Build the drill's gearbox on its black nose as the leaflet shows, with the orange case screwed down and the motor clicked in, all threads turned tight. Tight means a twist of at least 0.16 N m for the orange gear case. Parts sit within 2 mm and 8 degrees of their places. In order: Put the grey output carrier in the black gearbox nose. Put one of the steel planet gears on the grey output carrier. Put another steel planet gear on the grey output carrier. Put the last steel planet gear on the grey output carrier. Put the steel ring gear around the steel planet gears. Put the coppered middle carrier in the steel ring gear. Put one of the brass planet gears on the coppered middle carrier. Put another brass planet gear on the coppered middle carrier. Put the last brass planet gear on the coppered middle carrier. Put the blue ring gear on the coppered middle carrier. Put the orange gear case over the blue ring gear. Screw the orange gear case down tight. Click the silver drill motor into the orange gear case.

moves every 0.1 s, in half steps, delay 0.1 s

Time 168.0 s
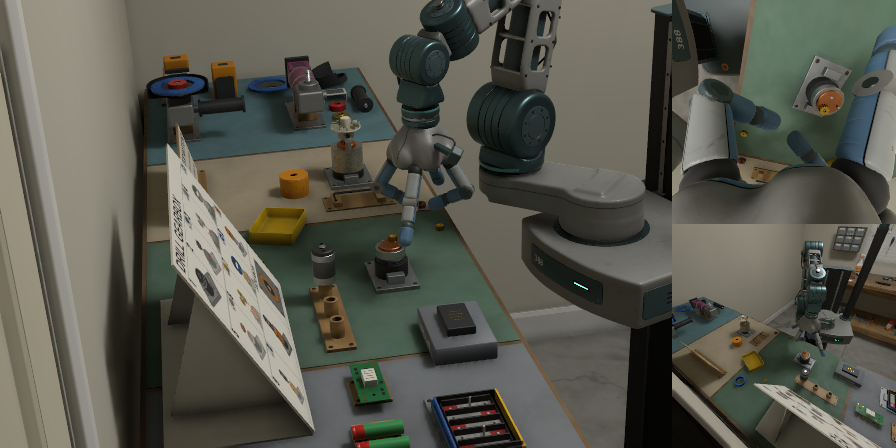C524 R525687667499600500404499527018t500482628i624500639m500518627r376500638e577595711

R535500591501486498500e567498537
R515500593501488498500e558492515
R501504590501488498500e544490497
R494512574500490500500e522492491
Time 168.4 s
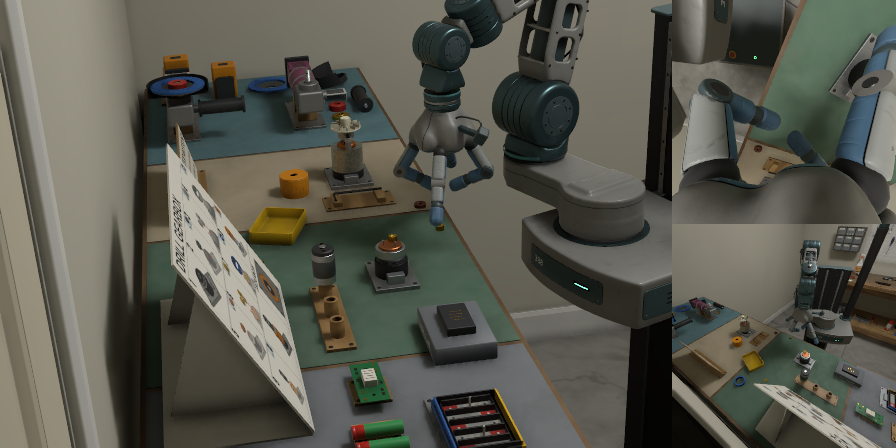C524 R534687686500600500401500517018t500482628i624500638m500518627r376500638e592595720

R494522557500492500500e506492489
R496528535
R498528516502498501500
R499522504
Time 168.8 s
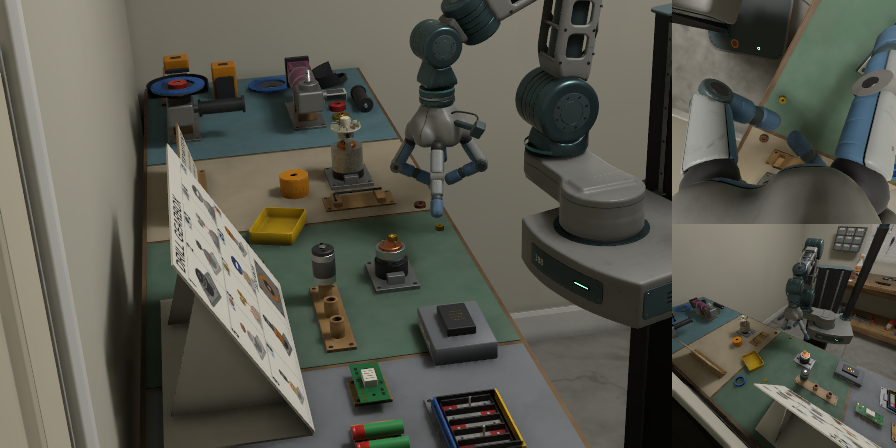C524 R533690698500600499401500511018t500482628i624500638m500518627r376500638e594593718

R501512498
R501506498
hold
hold
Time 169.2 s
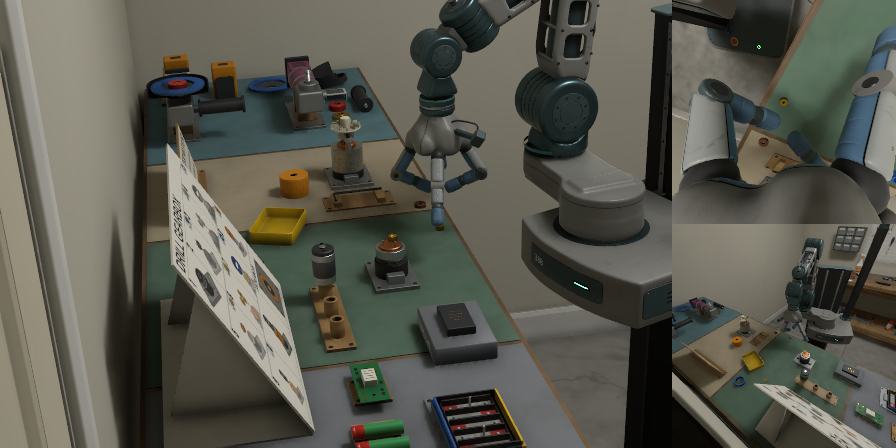C524 R533694699500600500401500510018t500482628i624500638m500518627r376500638e593593717

hold
R500520500
R499542502
R499556502
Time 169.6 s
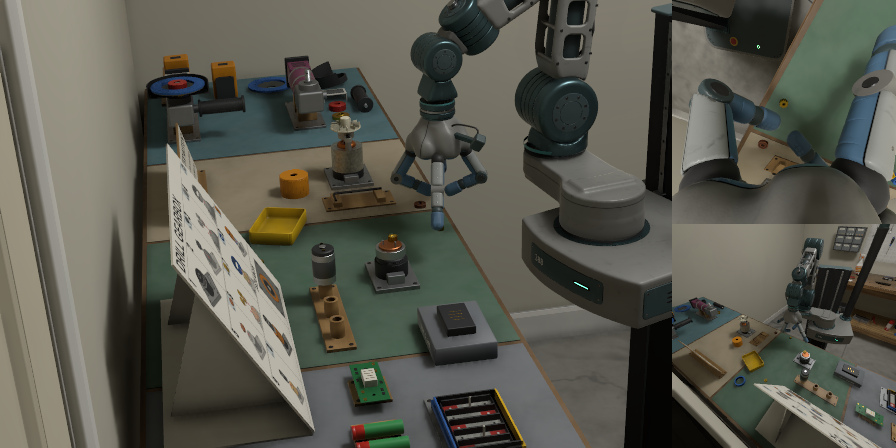C524 R533697699500600500401500510018t500482628i624500638m500518627r376500638e592593717

R500558500
R500550500
R500538500e474506489
R500524500
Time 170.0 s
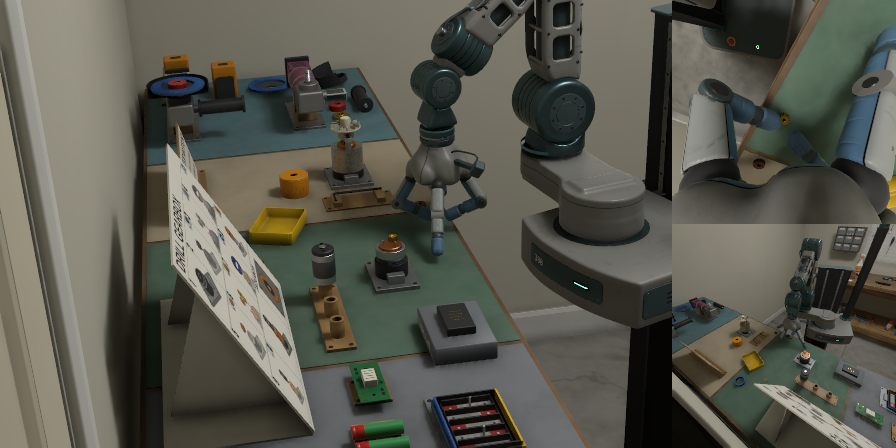C524 R532708699500600500401500510018t500482628i624500638m500518627r376500638e583593714

R500514500
R500508500i501500499
R501510498i501500499
hold
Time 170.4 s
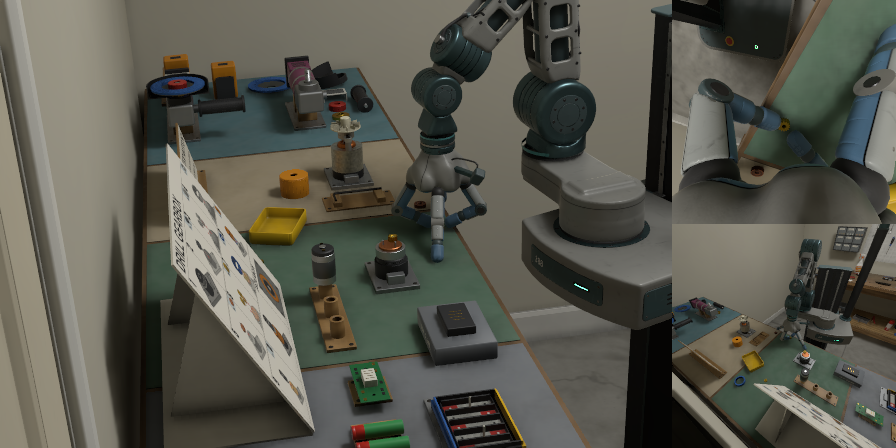C524 R532711699500600499401500510018t500482628i625500637m500518627r375500638e580593713

Rr501500501
hold
Ri499500501
Rt500505500i497500502m500495500
Ri498500502
Rt500505500m500495500
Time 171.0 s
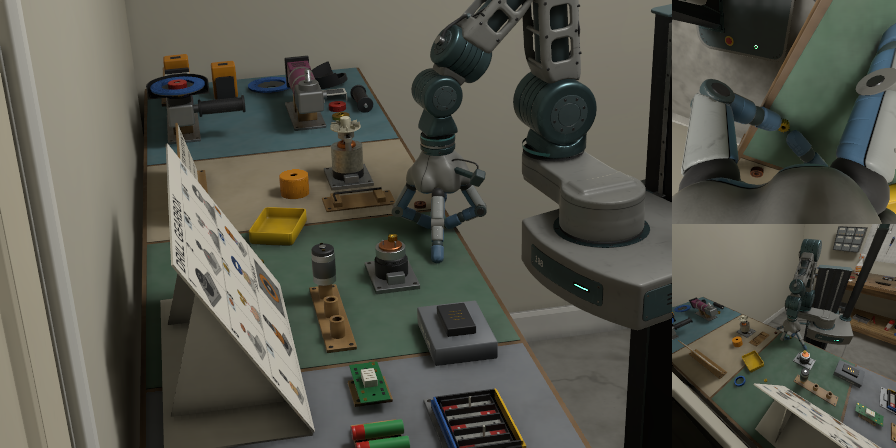C524 R532711699500600500401500510014t500484628i626500636m500517627r374500637e580593713

Rt500505500m500495500
Rt500505500m500495500
Rt500501500m500499500
Rt500501498i497500503m500499498r503500502
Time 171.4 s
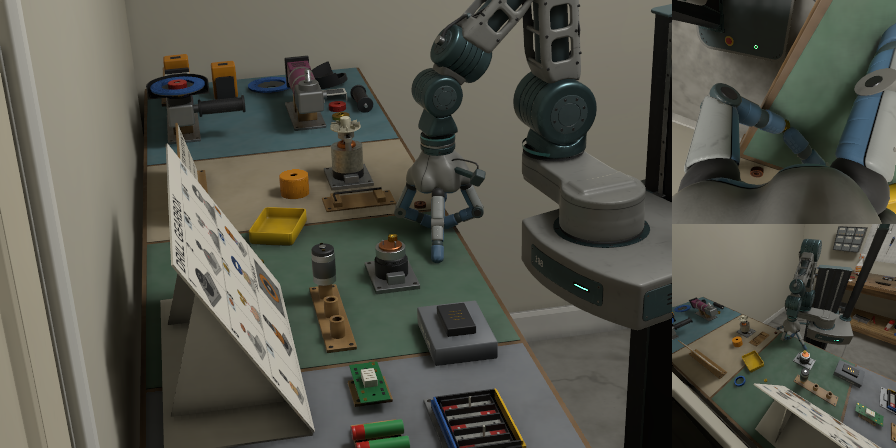C524 R532711699500600499401500510005t500489628i626500636m500512628r374500637e580593713

Rt500501497i493500506m500497497r506500506
Ri493500507
R502494501t500502499
R500478500
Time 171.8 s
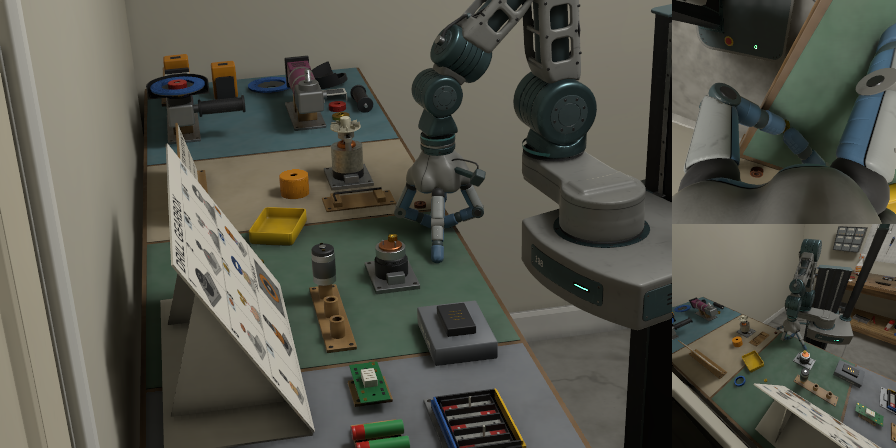C524 R532711699500600499401500510005t500488627i625500637m500512627r375500637e580593713

R499454497i493500506r507500506
R494436487i492500506r508500506
R486426469
R475426451i493500505r507500505
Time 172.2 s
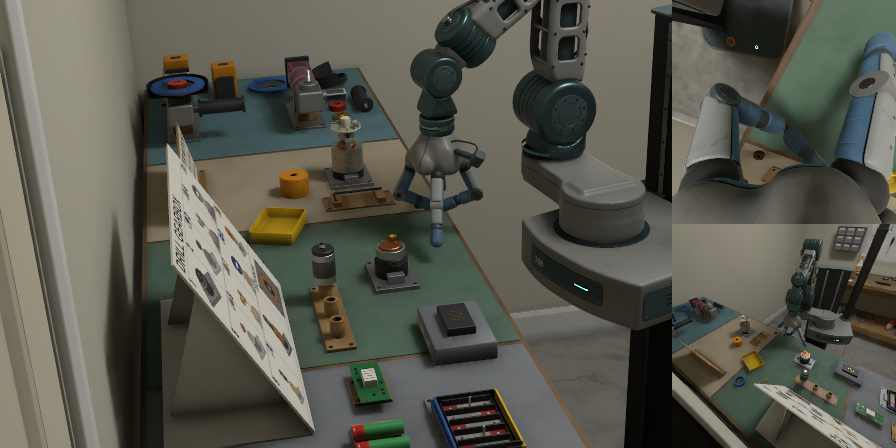C524 R532700697500600500401500510004t500489627i616500645m500512627r384500645e587593716

R470436436501496498500i493500505r507500505
R469450433501490498500i493500505r507500505
R472466441501480498500i493500504r506500504
R477478451500470500500
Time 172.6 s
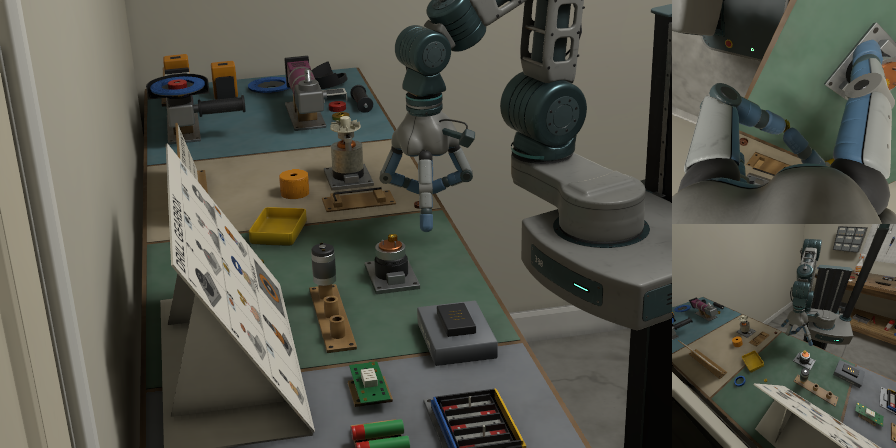C524 R526688684500600500400500505004t500489627i608500650m500512627r392500651e585594715

R480484456500464500500
R482486457500464500500i497500502
R480486456498464499500
R481486459498464499500
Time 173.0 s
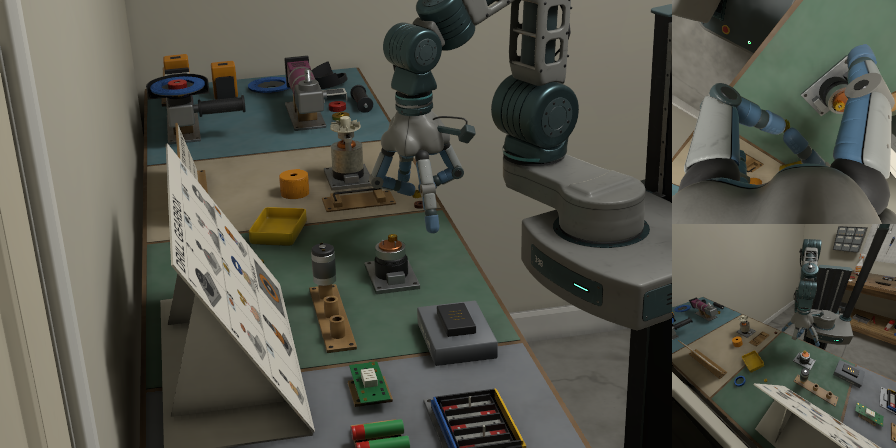C524 R522684675500600501402500480004t500489627i604500653m500512627r394500652e578593712

R481488459500466500500
R480488456499466502500
R480488456499464502500
R481488459500464500500
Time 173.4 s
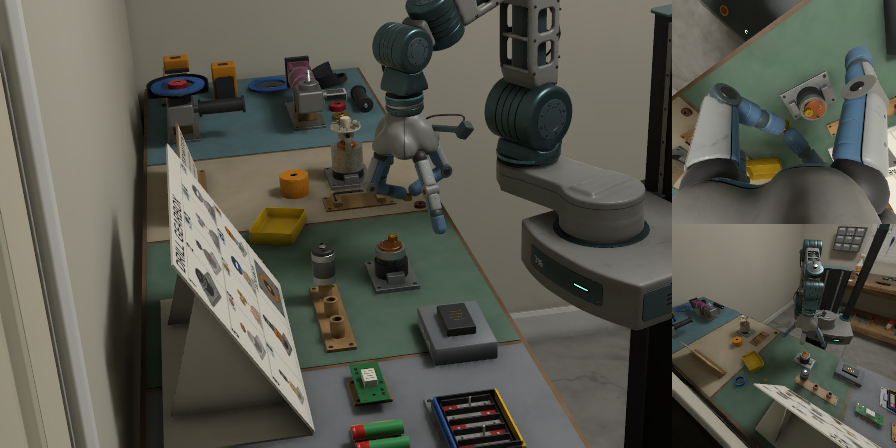C524 R517681665500600500411500455004t500489627i602500654m500512627r394500652e572593708

R479490458500466500500i501500499m500496497r501500500
R480494456500466500500
R481502459500468500500
R483510464500474500500i499500500r503500501
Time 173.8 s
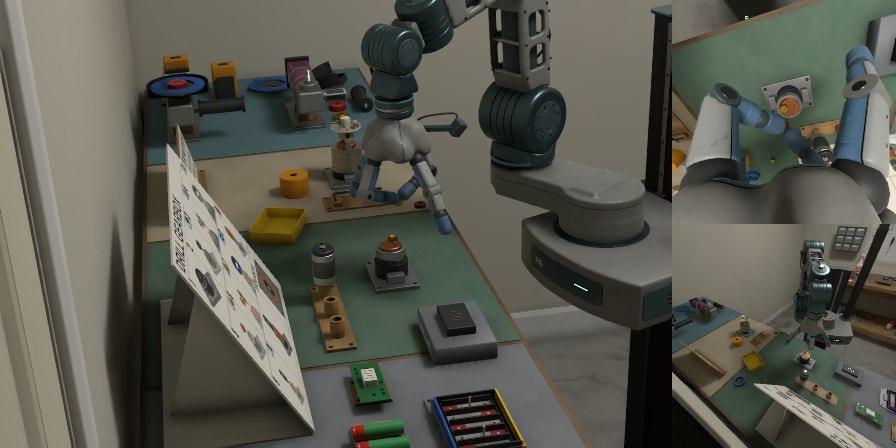C524 R513680656500600500425500433004t500489627i603500653m500512627r395500652e566593702

R490520479499486502500
R496524492
R502516501
R500508500500500500500
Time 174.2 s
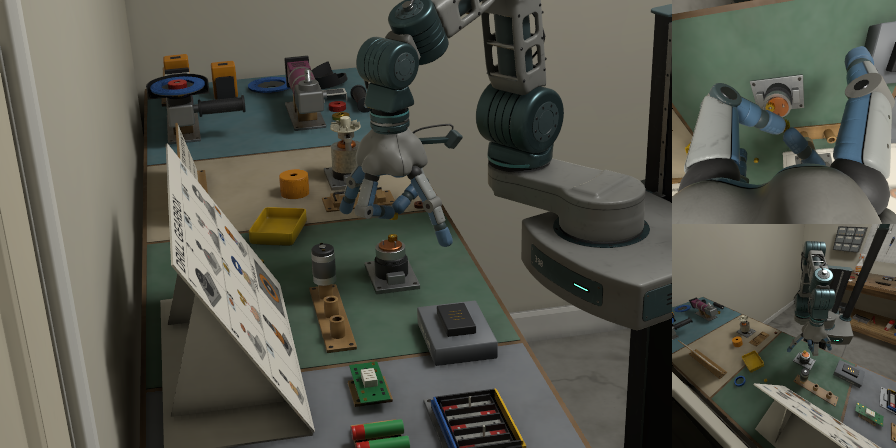C524 R511684653500600500432500427004t500489627i602500653m500512627r398500653e562594698

hold
hold
hold
R501518503
R503534503
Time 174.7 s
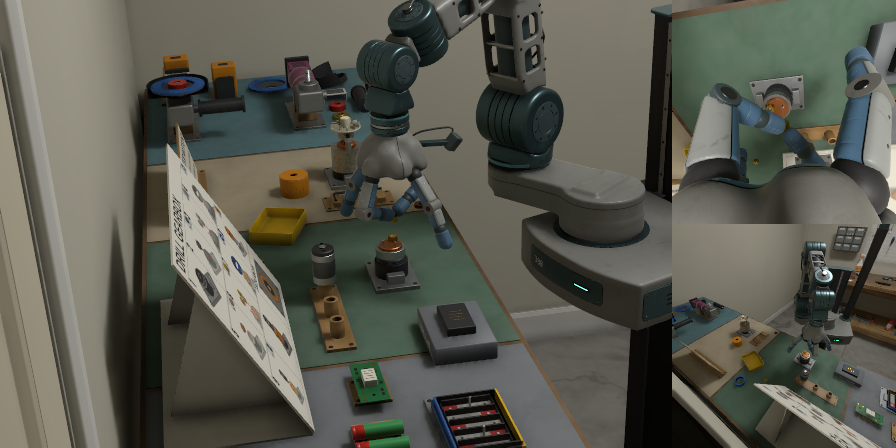C524 R511684652500600500432500427004t500489627i602500653m500512627r398500653e561594698

R503536503
R502532501
R500522500
R500516500
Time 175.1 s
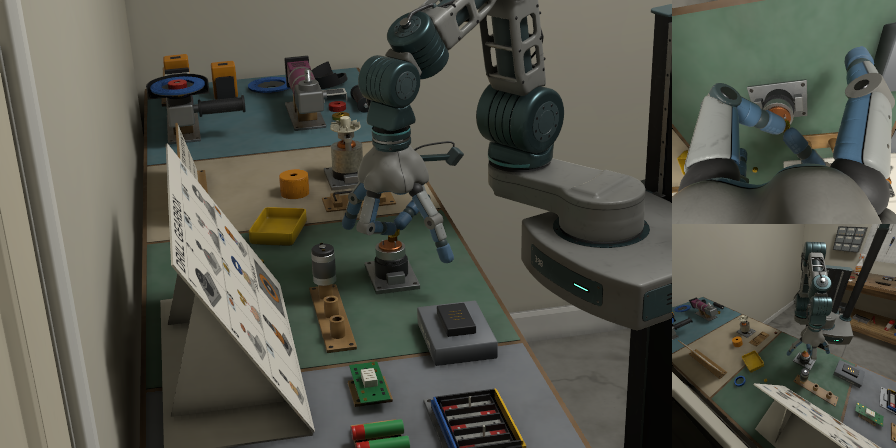C524 R512691653500600500432500427004t500489627i602500653m500512627r398500653e560594697

R500510500
R500510500
R500510500
R500510500
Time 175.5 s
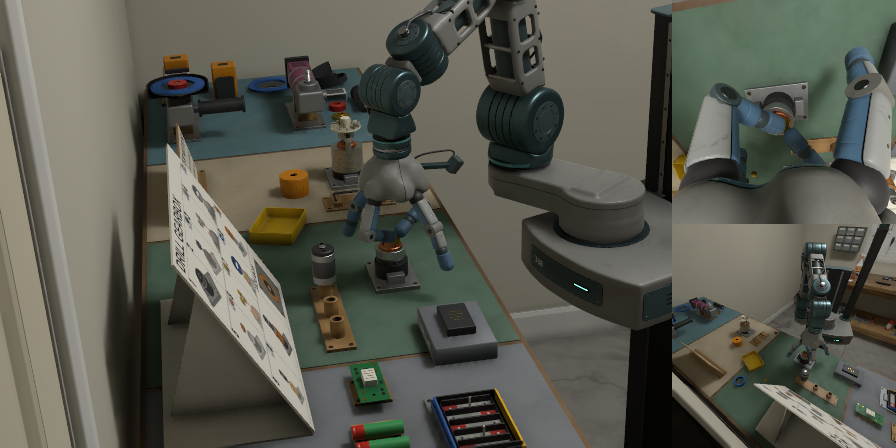C524 R512694653500600500432500427004t500489627i602500653m500512627r398500653e559595696

R500506500
hold
hold
hold
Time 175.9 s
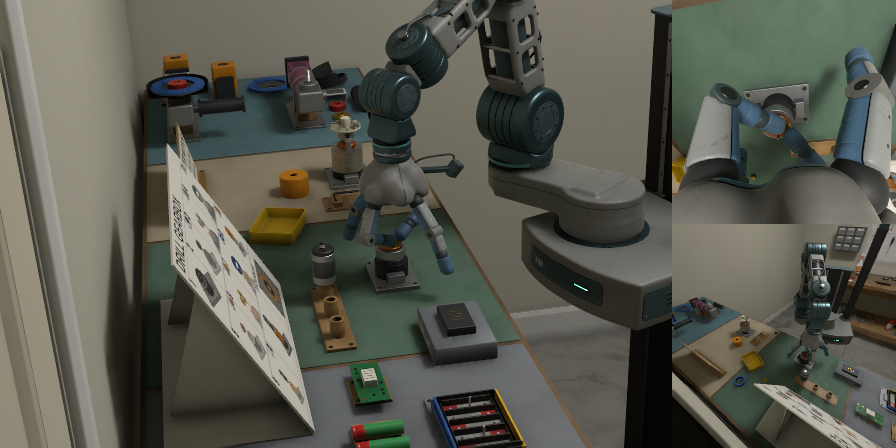C524 R512696653500600500432500427004t500489627i602500653m500512627r398500653e558595695

Rt500501499m500498498
Rt500500501m500500499
Rt500498500m500502500
Rt500495500m500505500
Rt500493500i506500497m500507501r494500497
Ri514500491m500505500r488500493
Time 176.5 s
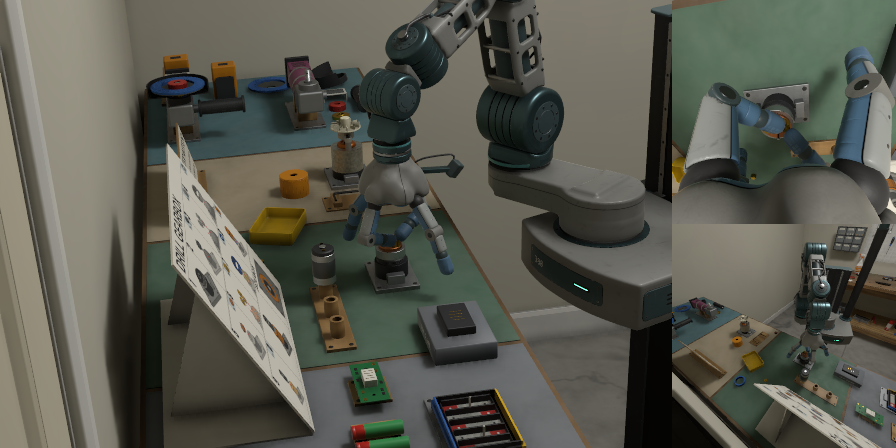C524 R512696653500600500432500427008t500487627i602500653m500514627r398500653e558595695

Ri517500489r486500491
Ri515500489r487500491
R500490500500498500500r490500492
R500474500i506500495r492500494
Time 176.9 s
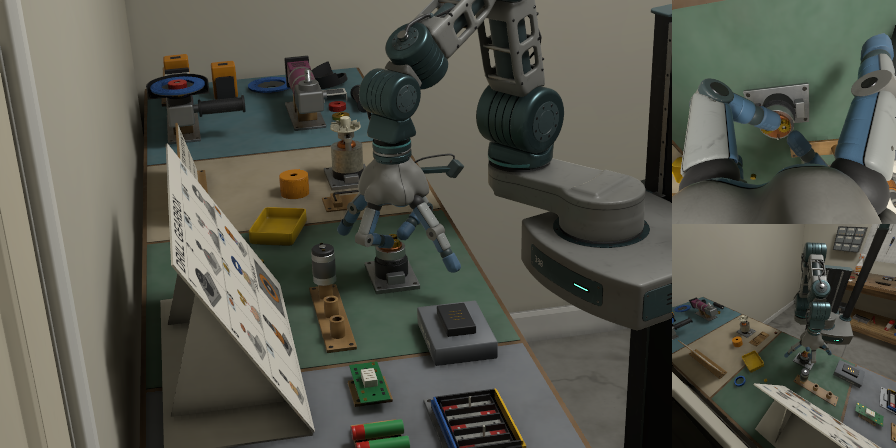C524 R512696653500600500432500427018t500482628i617500644m500519627r385500645e558595695

R492462504500490500500i504500497r494500495
R478456507500476500500
R464462510500466500500
R452472515500464500500
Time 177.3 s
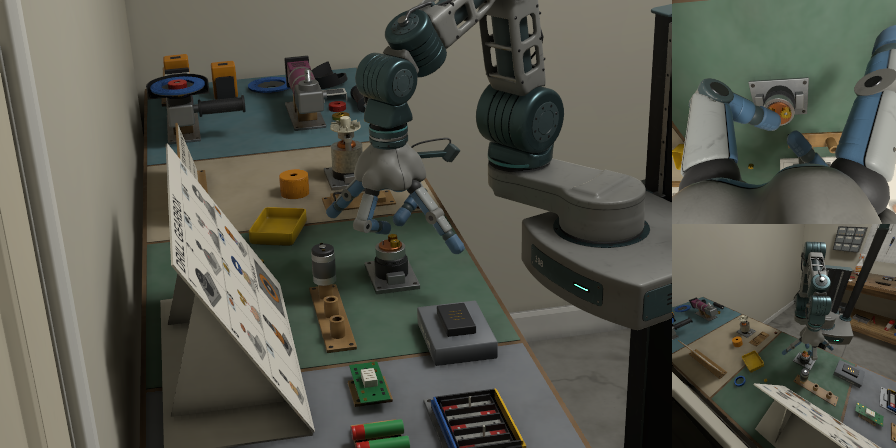C524 R510688654500600500439500421018t500481628i624500639m500519627r377500639e560594697

R446482519500464500500
R444490520500464500500
R444496520500464500500
R443500517500464500500
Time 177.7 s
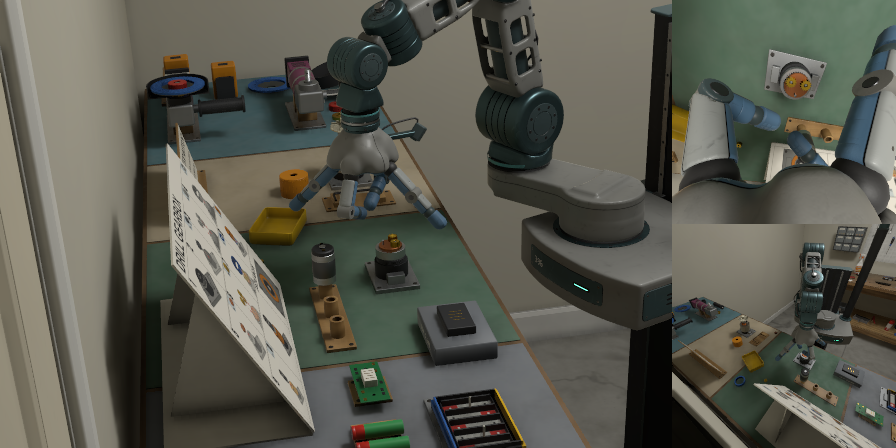C524 R500684657500600500459500409018t500481628i624500638m500519627r376500638e555595696

R442500519502464501500
R444502520501464503500
R444504518499464502500
R444504518499464502500
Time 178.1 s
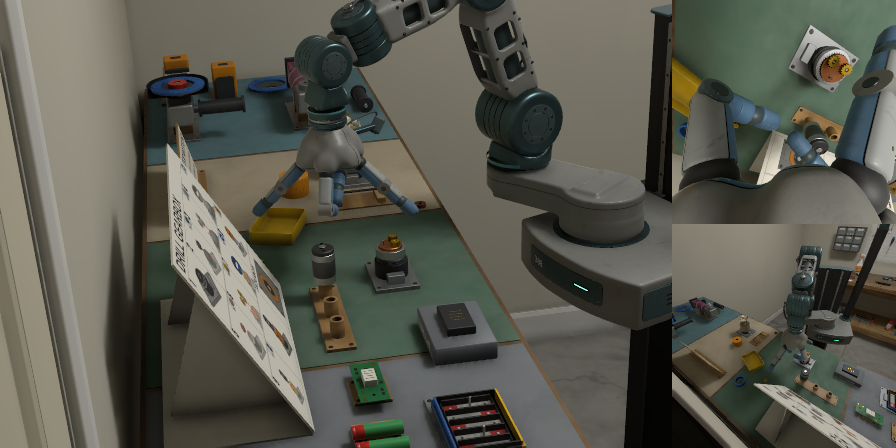C524 R487684662501600500489500401018t500481628i624500638m500519627r376500638e547597693

R442506519502464501500
R444506520502464501500
R444506520499464502500
R444506520499464502500
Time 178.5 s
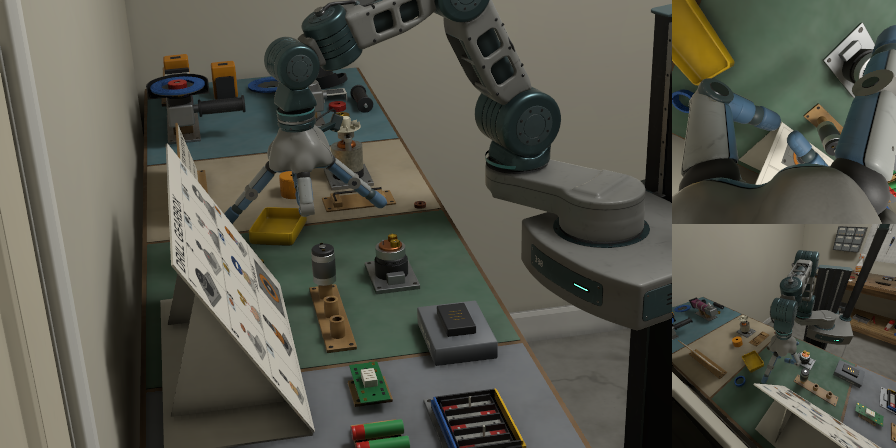C524 R474685666501600500516500401018t500481628i624500638m500519627r376500638e538601691

R444508518499464502500
R443510517499464502500
R446514519499466502500
R451522516501470503500
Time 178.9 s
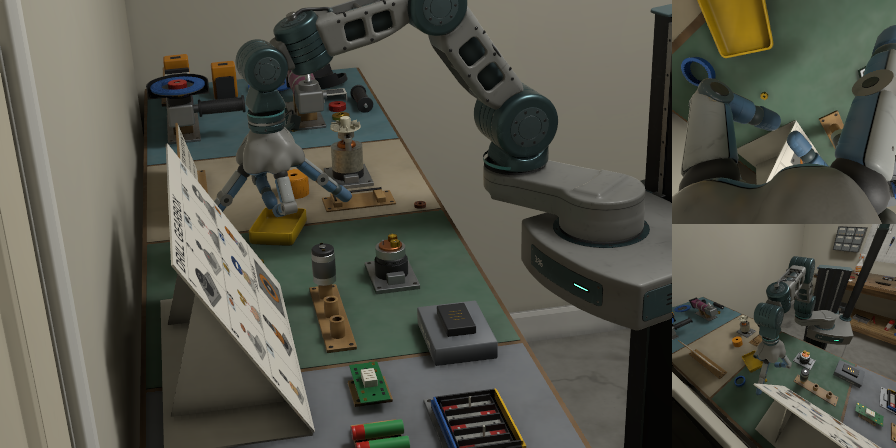C524 R464686669501600500539499408018t500481628i624500638m500519627r376500638e529606690

R464528510501478503500
R483528505e484520503
R497522503
R502512501500500500500
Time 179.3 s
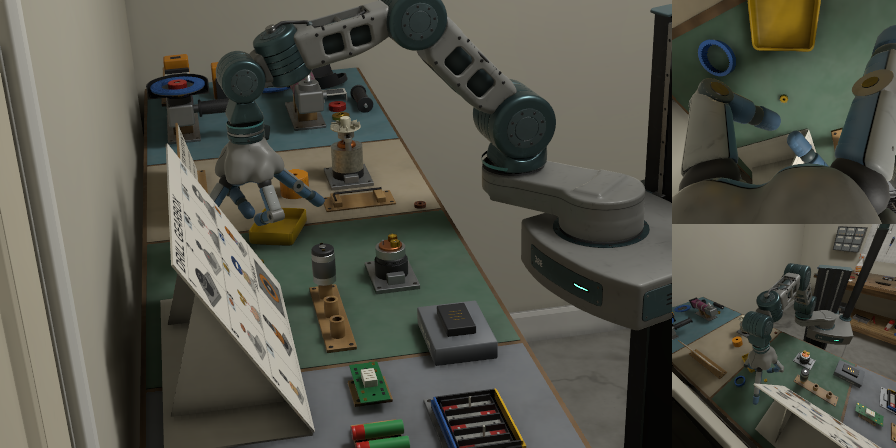C524 R454692672500600500556500417018t500481628i624500638m500519627r376500638e522611690

R501506498
hold
hold
hold
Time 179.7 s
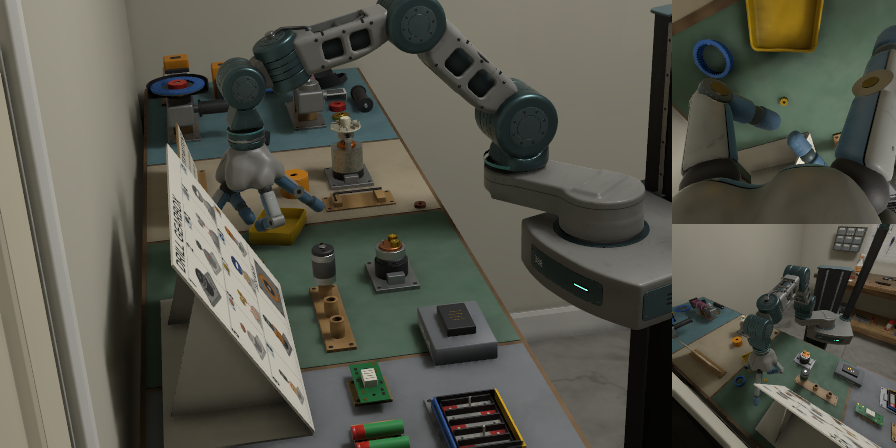C524 R455694672501600500556500417018t500481628i624500638m500519627r376500638e522611690

hold
R500522500
R500544500
R500558500
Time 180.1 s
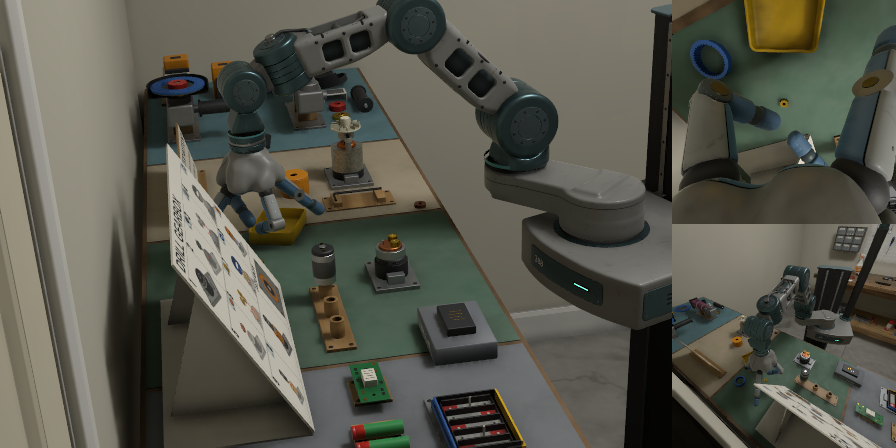C524 R455697672500600500556500417018t500481628i624500638m500519627r376500638e522612690

R500558500
R500550500
R500538500
R500524500
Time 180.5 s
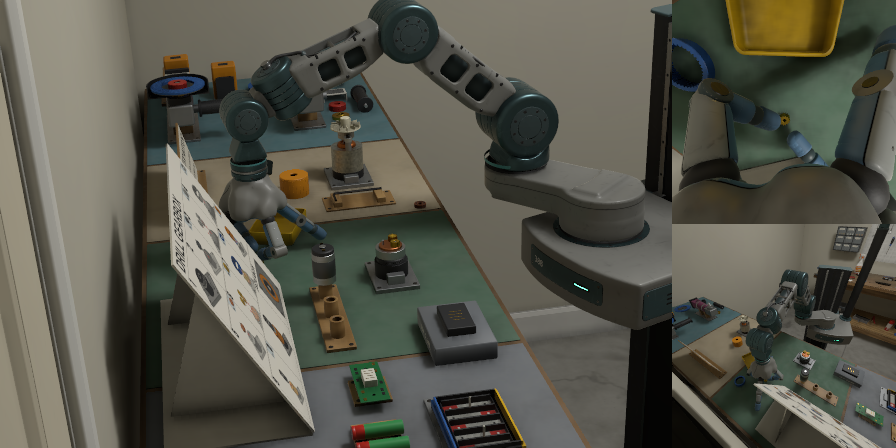C524 R454708672501600500556500417018t500481628i624500638m500519627r376500638e519615689

R500514500
R502510501r499500499
R500512500r499500498
R500512500i499500500
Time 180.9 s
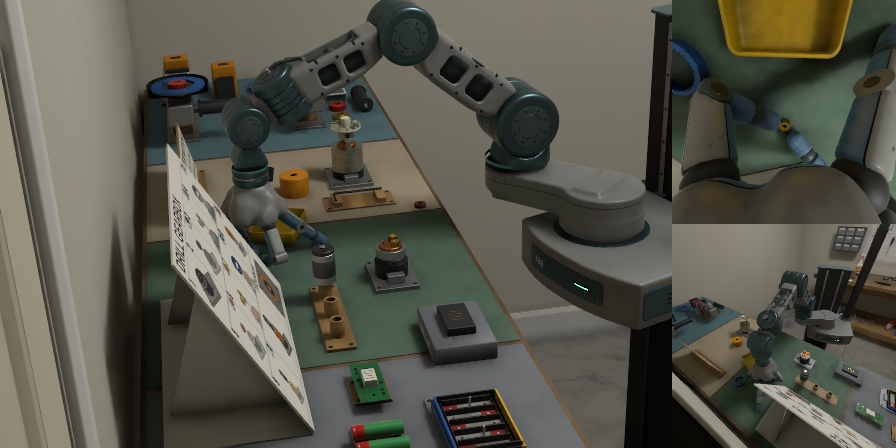C524 R455710672500600500556500417018t500481628i625500637m500519627r375500637e518616689

hold
R502510501
Rr501500501
Rt500505500m500495500r503500502
hold
Rt500505500m500495500r502500502
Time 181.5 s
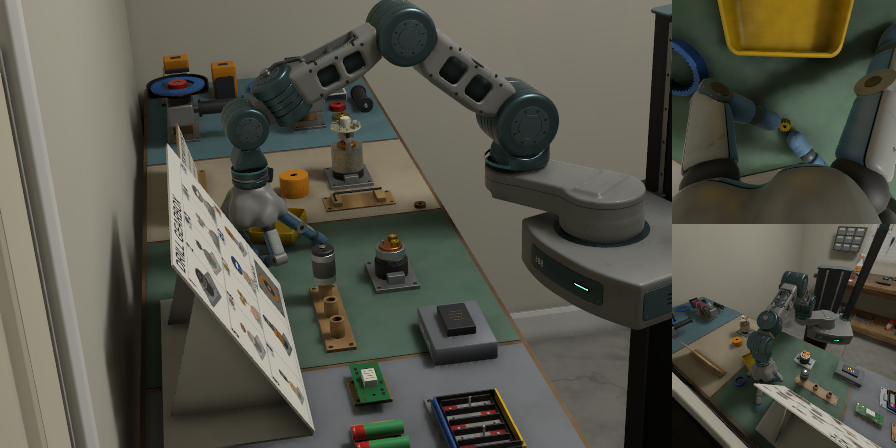C524 R454711672500600500556500417017t500482628i626500636m500518627r374500636e518616689

Rt500505500m500495500
Rt500505500i498500502m500495500
Rt500505500m500495500
Rt500501499m500499499r503500503
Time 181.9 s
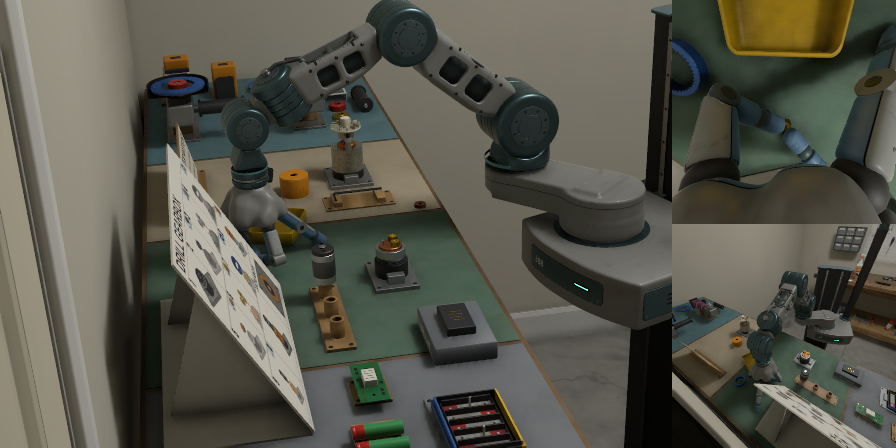C524 R454711672500600500556500417005t500489628i626500636m500512628r374500636e518616689

R502510501500500500500t500502497i496500504m500497496r505500504
R502508501i493500507r507500506
R502494501m500496497r506500506
R504476501500502500500
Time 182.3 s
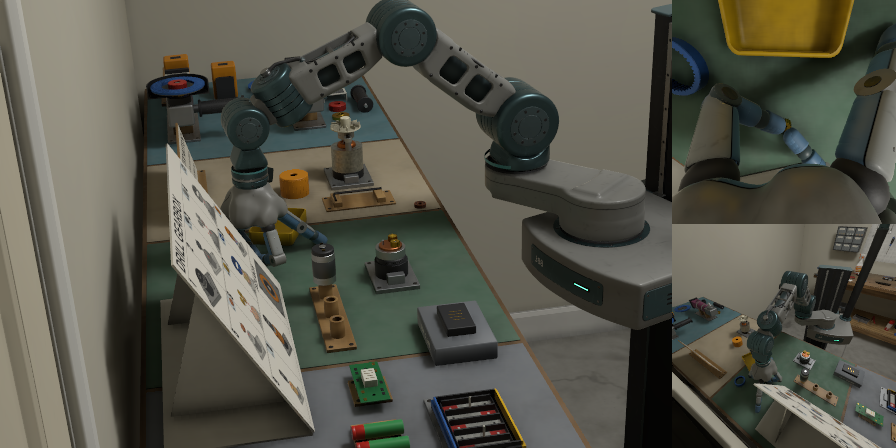C524 R454711672500600500556500417004t500489628i625500637m500513627r374500636e518616689

R506450500499508502500i492500506r507500506
R514428503499514502500i492500506r507500506
R536418507500518500500i493500505r507500505
R560422509501522498500i493500505r507500505
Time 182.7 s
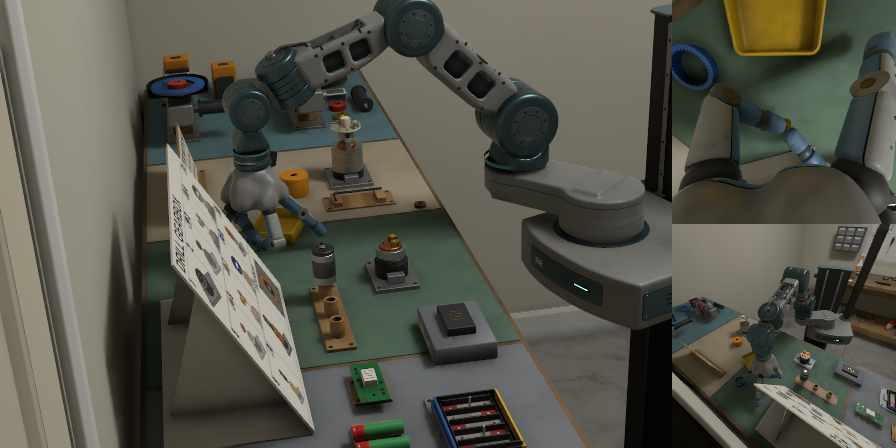C524 R456701672499600500552500414004t500489627i616500645m500512628r382500643e522612690

R585440512501524498500i493500505r507500505
R600456513500526500500i493500505m500496496r507500505
R604466502498526499500i494500503r507500505
R605470485499526497500
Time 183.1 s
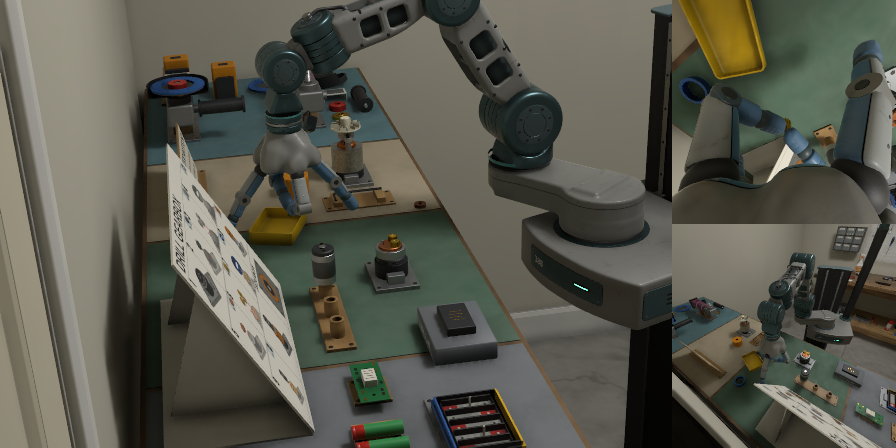C524 R472688675499600500536501407004t500489628i608500650m500512628r390500649e539601695

R598474463501524496500i499500501r502500501
R590474446501524496500i497500501r499500499
R580476433499524497500
R570480430499522497500i499500500r501500500
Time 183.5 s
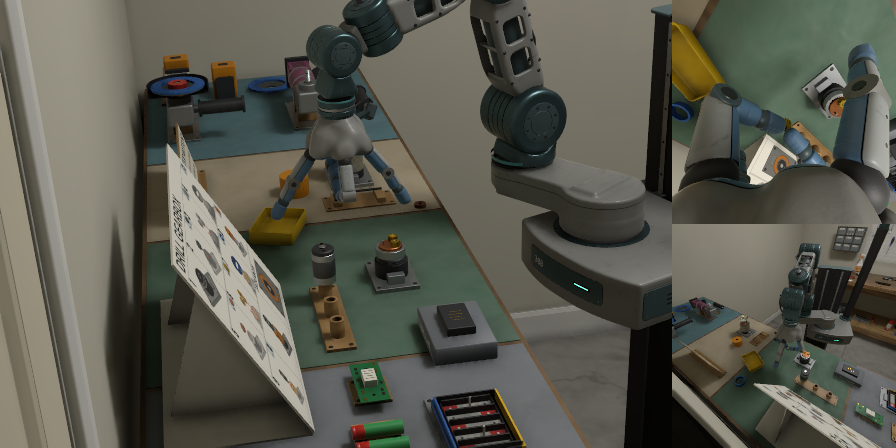C524 R491683670499600500520501402004t500489628i605500652m500512627r394500652e555595698

R557494438499518497500i499500500r503500501
R544510448499514497500
R525522471t500502499r503500502
R508526490
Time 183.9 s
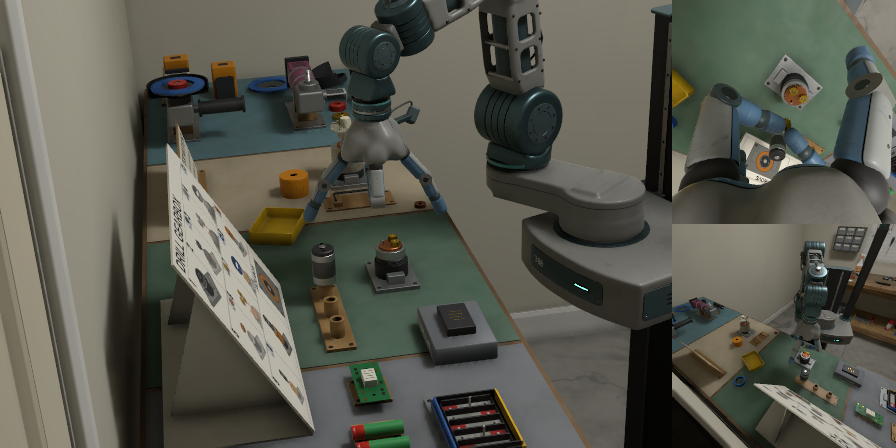C524 R506680656499600500503500400004t500489628i602500653m500512627r396500652e561594698

R501520498
R500510500500500500500
hold
R500502500
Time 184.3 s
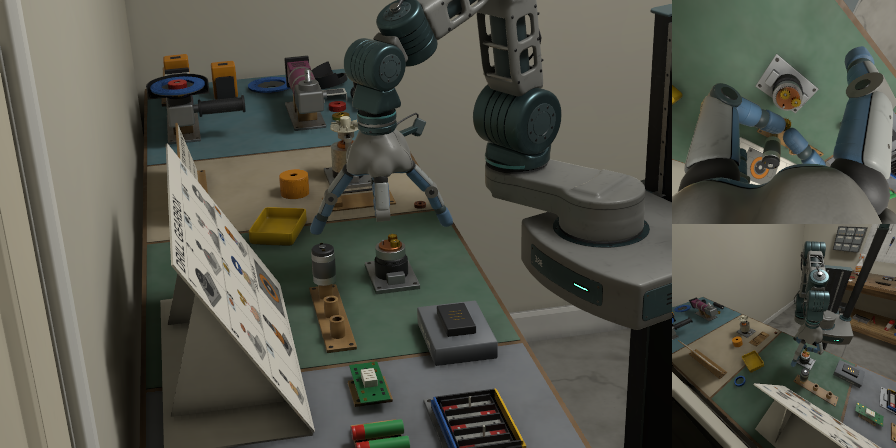C524 R507684654500600500503500400004t500489628i602500653m500512627r397500654e560594697

hold
hold
hold
R499516502
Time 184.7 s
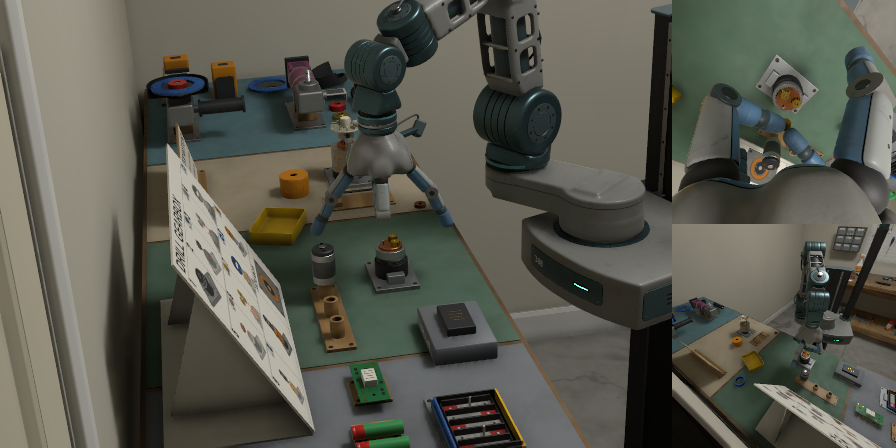C524 R507685654500600500503500400004t500489628i602500653m500512627r397500654e559594697

R501532504
R501536504e490510498
R499530502
R502522501
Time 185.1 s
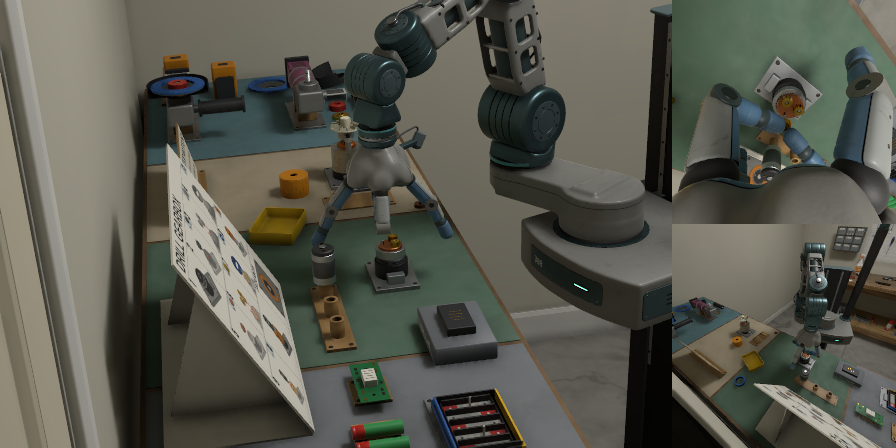C524 R507691655500600500503500400004t500489628i602500653m500512627r398500654e558595696

R499516497t500503497m500497498
R500512500
R501510503
R500510500
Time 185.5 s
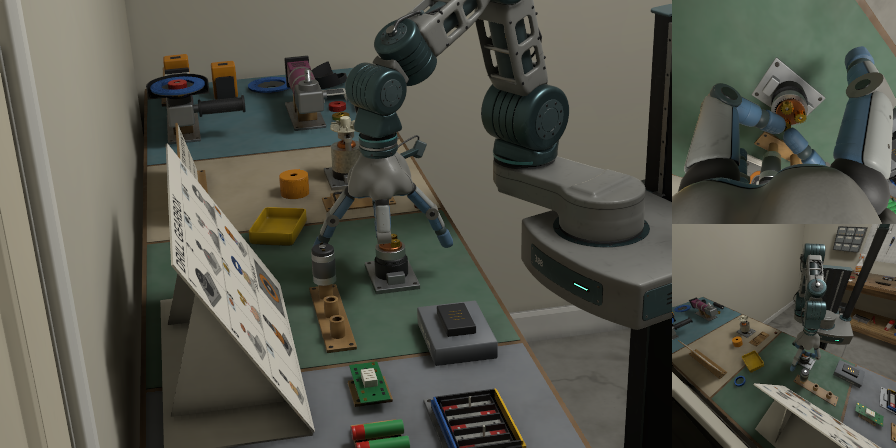C524 R507694655500600500503500400004t500489628i602500653m500512627r398500654e557596695

R500508500
R500504500
R500502500
hold
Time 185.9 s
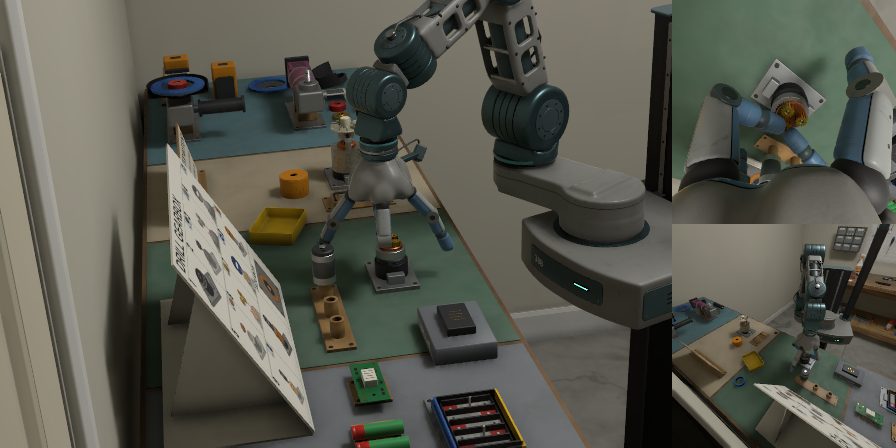C524 R507695655500600500503500400004t500489628i602500653m500512628r398500654e556596695

hold
Rt500501499m500498499
Rt500500501m500500499
Rt500498500m500502500
Rt500495500m500505500
Rt500492499i506500497m500507500r494500496
Rt500494500i514500492m500505500r486500491
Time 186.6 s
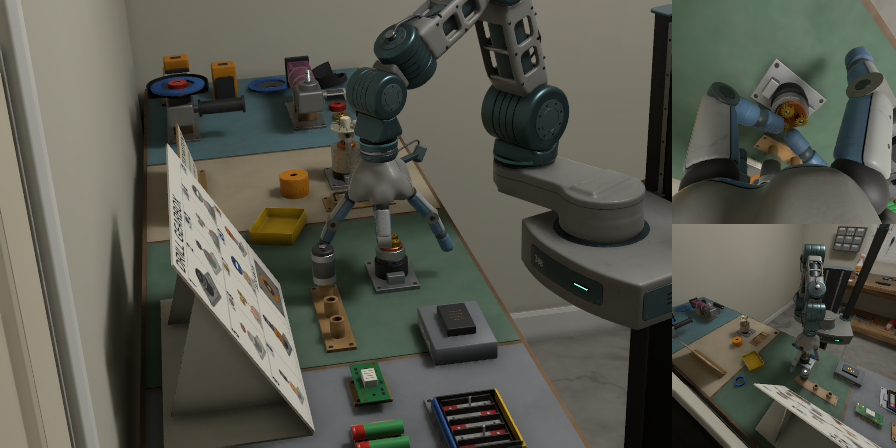C524 R507696655500600500503500400010t500486627i602500653m500515628r397500654e556596695

Ri516500489m500502500r486500490
Ri515500489r486500490
R500490500i510500492r490500492
R500474500r493500494
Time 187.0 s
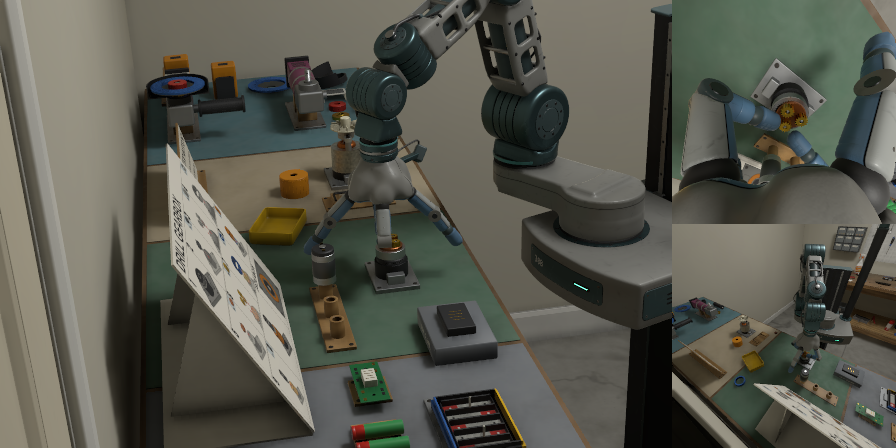C524 R507695655500600500503500400018t500481627i618500643m500519627r382500643e556596695

R500456500i504500497
R500442500r498500498
R500442500
R500456500
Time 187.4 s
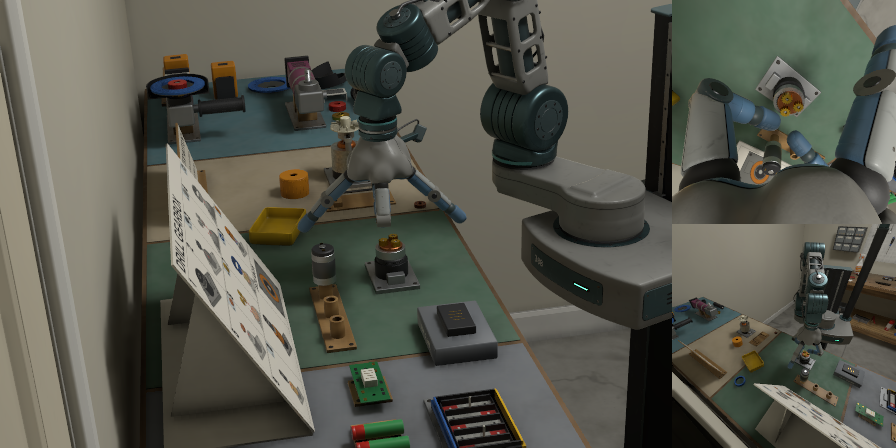C524 R507685655499600500503500400018t500481627i624500638m500518627r377500639e559595697

R500472500
R498486499
hold
R500498500
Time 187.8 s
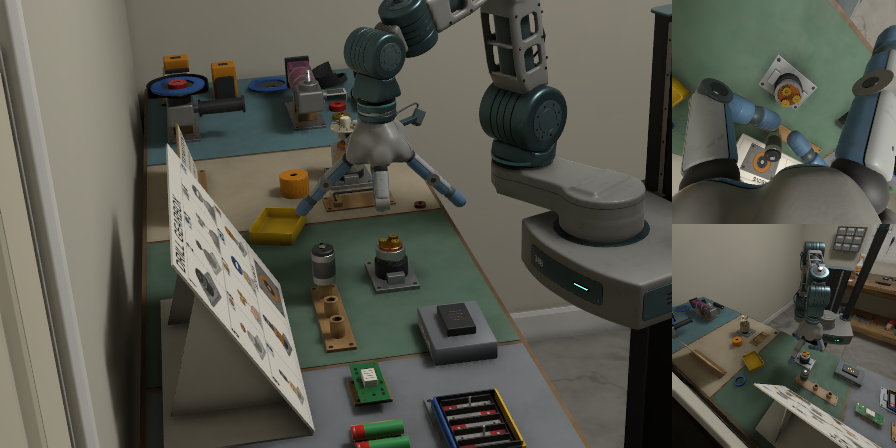C524 R507680655500600500503500400018t500481627i624500638m500518627r376500638e561594699

hold
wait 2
Rt500498504i499500501m500502504r501500501
Rt500484520i492500507m500516520r508500507
Rt500460531i481500514m500544532r519500514
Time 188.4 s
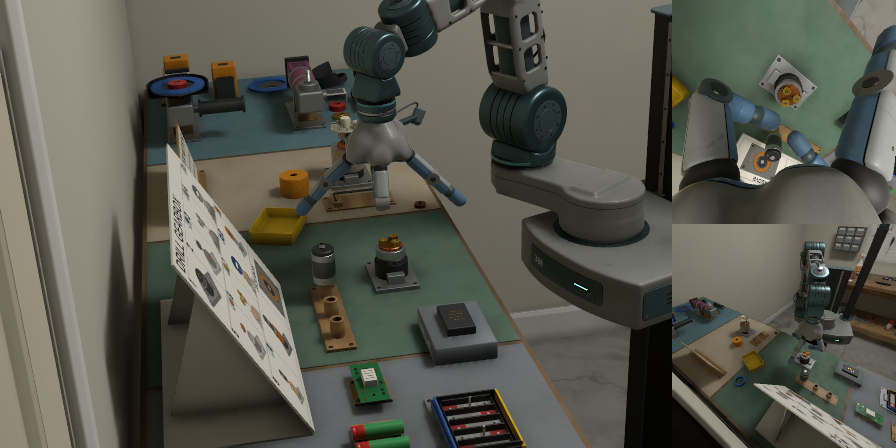C524 R507680655500600500503500400019t500481628i624500638m500519628r376500638e561594699

Rt500436526i474500517m500562527r526500517
Rt500443511i476500513m500558513r524500513
hold
Rt500485497m500520497r507500503
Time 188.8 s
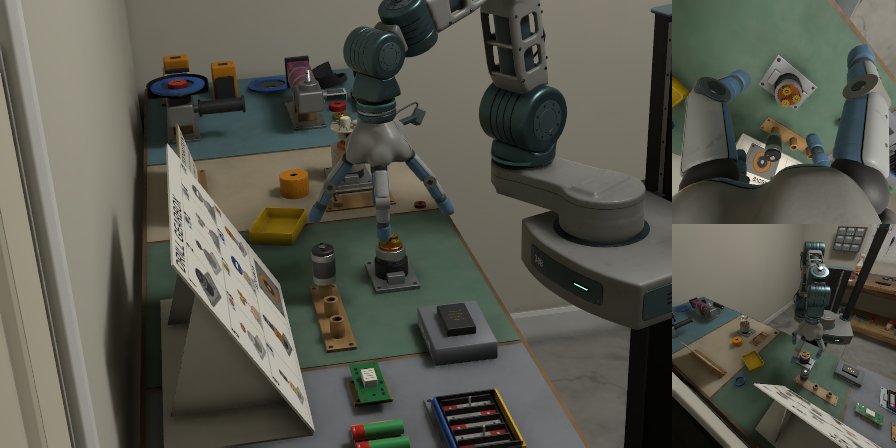C524 R507680655500600500503500400133t500421661i601500654m500573661r399500654e561594698

hold
hold
R490490511500506500500t500512499i488500500m500490499r513500500
R478480524500510500500i487500500
